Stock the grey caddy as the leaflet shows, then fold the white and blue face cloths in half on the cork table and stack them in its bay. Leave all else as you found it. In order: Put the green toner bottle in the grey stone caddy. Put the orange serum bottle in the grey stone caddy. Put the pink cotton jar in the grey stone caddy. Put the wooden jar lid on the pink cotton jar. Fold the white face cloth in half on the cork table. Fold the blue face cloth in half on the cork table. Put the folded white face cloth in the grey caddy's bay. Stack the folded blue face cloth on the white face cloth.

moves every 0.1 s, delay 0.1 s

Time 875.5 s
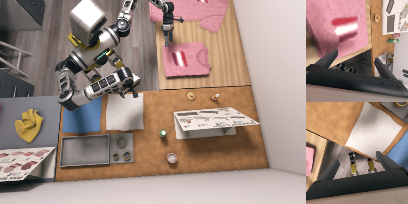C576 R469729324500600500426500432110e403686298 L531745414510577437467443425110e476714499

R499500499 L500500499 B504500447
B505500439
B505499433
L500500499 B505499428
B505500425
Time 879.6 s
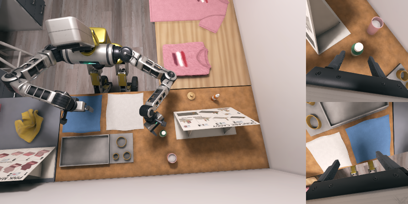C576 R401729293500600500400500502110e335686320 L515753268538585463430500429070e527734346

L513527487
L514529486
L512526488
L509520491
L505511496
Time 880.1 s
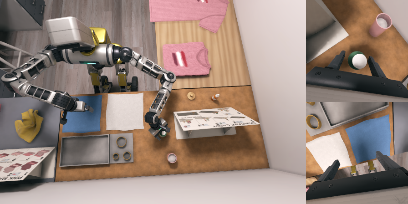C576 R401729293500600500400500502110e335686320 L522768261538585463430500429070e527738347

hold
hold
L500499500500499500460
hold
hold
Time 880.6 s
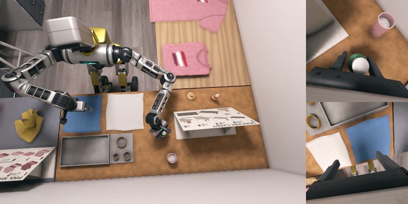C576 R401729293500600500400500502110e335686320 L523769260538585463431500428041e527738347

hold
L500498500
L499489500
L497477498
L488468493
L477466487
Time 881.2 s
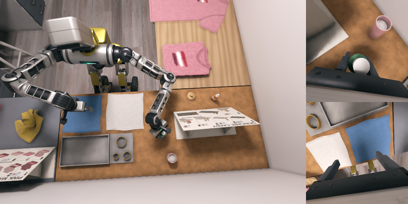C576 R401729293500600500400500502110e335686320 L522762260538585463431500428041e525736343

L466474481
L460484476
L457490474
L456492475e471489470
L456494475e471480472
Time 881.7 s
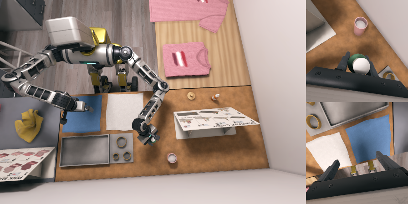C576 R401729293500600500400500502110e335686320 L504752249538585464431500428041e513734328

L456494474
L456496474
L455498475
L456498475
L458499476
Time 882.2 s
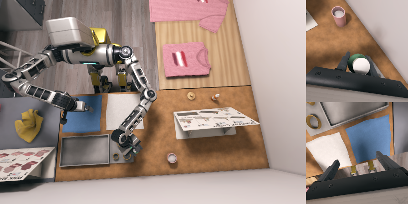C576 R401729293500600500400500502110e335686320 L477750233538585464431500428041e488725311

L467499481
L478499487
L490500494
hold
L500499500
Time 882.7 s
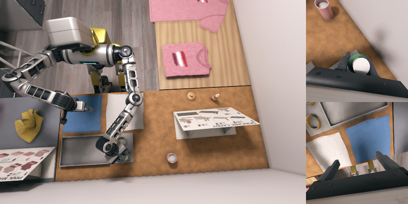C576 R401729293500600500400500502110e335686320 L464750226538585463431500428041e476722307

hold
L500501500
L500508500
L501516500
L501522500
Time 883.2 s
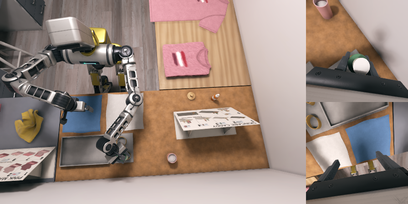C576 R401729293500600500400500502110e335686320 L464754226538585463431500428041e476724308

L500523500
L500518500
L500513500
L500510500
L500510500
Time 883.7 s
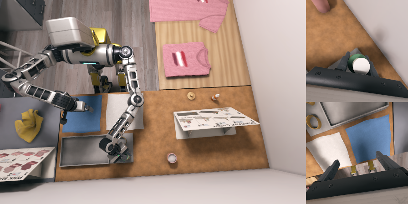C576 R401729293500600500400500502110e335686320 L464763225538585463431500428041e478729308

L500509500
L500508500
hold
L500501501
hold
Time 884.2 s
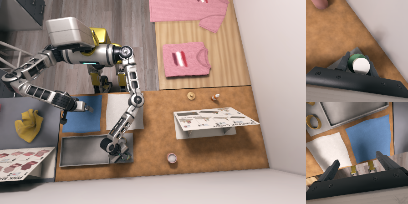C576 R401729293500600500400500502110e335686320 L464767225538585463431500428041e478731308

hold
L500501500501500500521
hold
hold
hold
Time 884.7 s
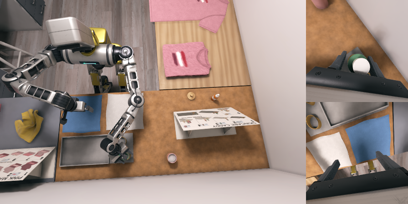C576 R401729293500600500400500502110e335686320 L464767226538585464431500428062e478731308

L499498501
L496489504
L492480508
L482479515500497500500
L474485523500493500500e495493499
L478502530500490500500e502496500
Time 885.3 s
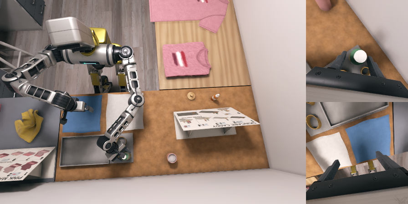C576 R401729293500600500400500502110e335686320 L458759231539585464433500426062e477727308

L491517534500489499500e514502504
L514514535500492499500e533495509
L534503534501496500500e547488515
L544497533501497501500e551487520
L544497532501497501500e547490525
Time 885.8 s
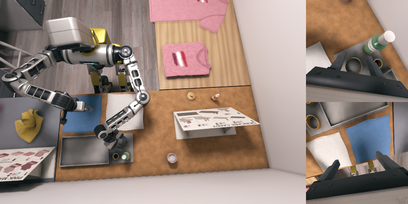C576 R401729293500600500400500502110e335686320 L461763247544584469443500418062e490725312

Re500499501 L544496531e545487528
L545496531501498500500e542489531
L545496532501497500500
L544496532
L544495531500498500500
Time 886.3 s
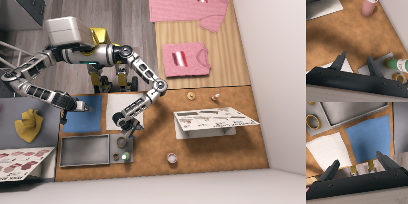C576 R401729293500600500400500502110e335686320 L485761265545585471446500416062e514720328

L544495531500498500500
L543495531501498500500
L543496531501497500500
L543496531
L543495531500498500500
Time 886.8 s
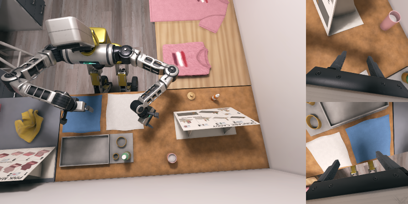C576 R401729293500600500400500502110e335686320 L511758284546585473450500413062e533721357

L543495531500498500500
L543496531500498500500
L543496531500497500500
L543495531
L543495531501498499500
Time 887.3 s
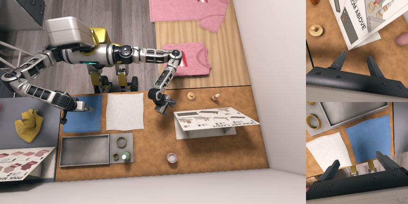C576 R401729293500600500400500502110e335686320 L535755301546585475453499412062e537723383

L543495531501498499500
L543496531500498500500e494505536
L543496531500498500500e493507532
L543496530500498500500e493505527
L544496529500498500500e493505522
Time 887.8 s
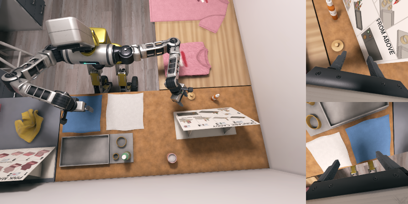C576 R401729293500600500400500502110e335686320 L557753317547585477456500410062e534725399

L546499526500498500500
L549502520500498499500
L550506513
L551509506500499500497e503500491
L551511500e506502481
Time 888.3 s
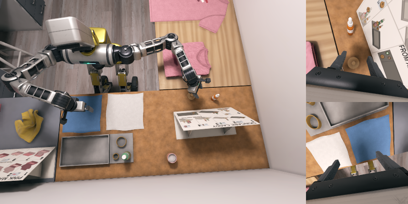C576 R401729293500600500400500502110e335686320 L586754330548585478459500409060e532726405

L548512497
L538509497
L526507498
L513503498
L504501498
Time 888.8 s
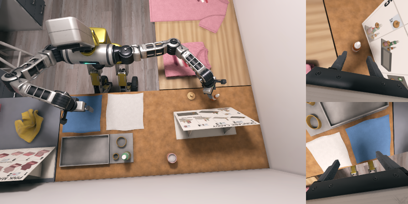C576 R401729293500600500400500502110e335686320 L607759330548585479459500409059e535725396

hold
hold
hold
L506509497
L513519494
L517526492
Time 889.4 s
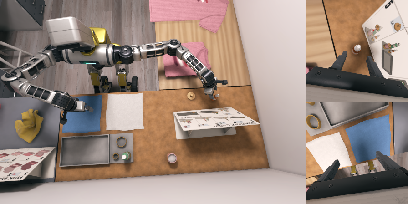C576 R401729294500600500400500502110e335686320 L609762329548585479459500409059e535725393

L518529492
L516526493
L512520494
L506511497
hold
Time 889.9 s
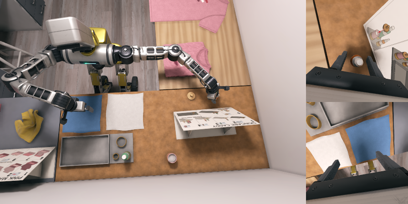C576 R401729293500600500400500502110e335686320 L617774325548585479459500409059e536724385

hold
L500499500500500499460
L500500500500500499460
L500500500500500500469
hold
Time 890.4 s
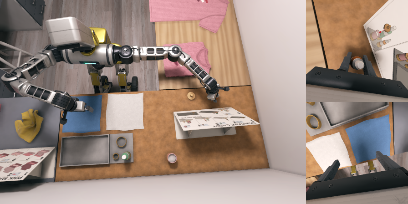C576 R401729293500600500400500502110e335686320 L617775325549585479459500409029e536724385

L500498500
L500488500
L496477499500501500500
L483470496499503500500
L470469492500506500500e497503519
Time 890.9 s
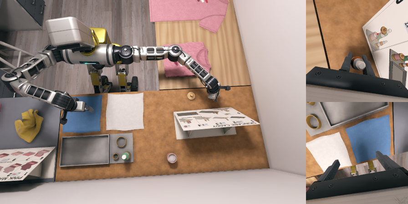C576 R401729293500600500400500502110e335686320 L615768325548585478458500409029e536724388

L458477489500508500500e497505522
L450489487500509500500e496505523
L447495486500510501500e496503520
L446496486500510501500e497503514
L446495486500510501500
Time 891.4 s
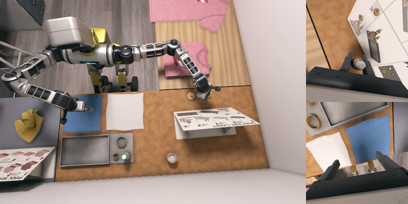C576 R401729293500600500400500502110e335686320 L590759318544585470444500417029e534726399

L446495486500511501500
L446496486500510501500
L446496484500509501500
L447497482501508501500e502501491
L448498480500507501500e504500484
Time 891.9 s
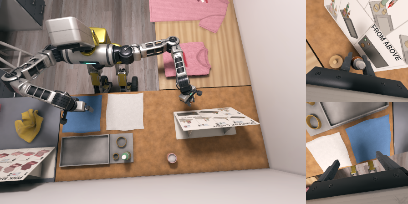C576 R401729293500600500400500502110e335686320 L561756310538585463430500429029e534726400

L450498477500505500500e504498478
L451499476500503500500
L452498474500502501500
L452499474
L452499474500501500500
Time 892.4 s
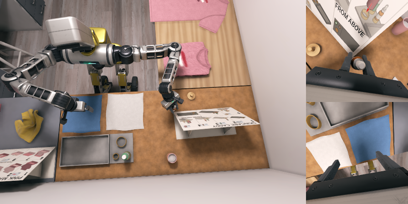C576 R401729293500600500400500502110e335686320 L537755298535585460425500433029e536724388

L452499474500502500500
L453499474
L453498474500502500500
L453498474
L453499474500501500500e482493451
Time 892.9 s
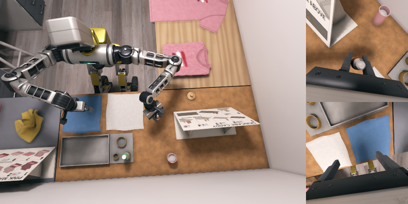C576 R401729293500600500400500502110e335686320 L510755284534585460424500435029e534721362

L453499474500502500500e478491453
L453498474
L453498474
L453499474500502501500
L454499473499503500500
